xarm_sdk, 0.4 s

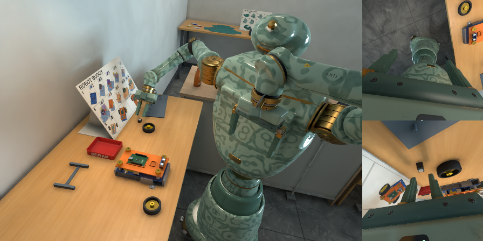R 232 -549 49, 58 29 -76, -45 89 -1, 28. L 333 102 350, 0 0 -100, 0 -100 0, 110. Base. Camera 817 278 728, -61 -55 -57, -71 70 9
right.set_servo_cartesian([232.1, -548.8, 49.0, -179.5, 40.3, -152.9])
right.set_gripper_position(214)
left.set_servo_cartesian([333.3, 102.2, 350.1, 180.0, 0.0, 0.1])
left.set_gripper_position(850)
base.move(0.0, 0.0, 0.0)

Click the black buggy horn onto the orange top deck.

right.set_servo_cartesian([231.5, -548.8, 47.7, -179.5, 40.2, -152.9])
left.set_servo_cartesian([333.1, 102.2, 349.7, 180.0, 0.0, 0.0])
base.move(0.1, 0.0, 0.0)
